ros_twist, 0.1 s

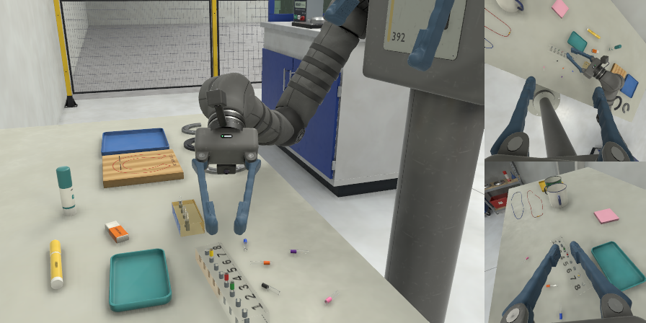R 544 117 902, 34 78 -52, 92 -39 2, 22. L 378 195 1157, 37 -23 -90, 16 -94 30, 124. Camera 753 625 1202, -39 -85 -36, -91 42 0

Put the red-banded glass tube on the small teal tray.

right_twist: {linear: {x: 0.013, y: 0.028, z: -0.056}, angular: {x: -0.09, y: 0.09, z: -0.01}}
right_gripper: {position: 0.022}
left_twist: {linear: {x: 0.000, y: 0.000, z: 0.000}, angular: {x: 0.00, y: 0.00, z: 0.00}}
left_gripper: {position: 0.124}
